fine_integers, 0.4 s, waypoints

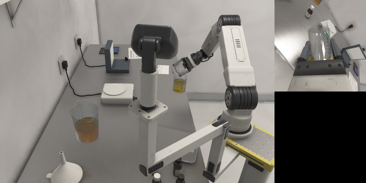R 526 -178 157, 24 92 -31, 70 5 71, 55. Camera -165 766 754, 62 -58 -54, -69 -73 -1
52567,-17829,15663,-11023,-20653,-16611,5484

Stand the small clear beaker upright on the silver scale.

49748,-13534,16668,-5643,-26016,-16814,4490
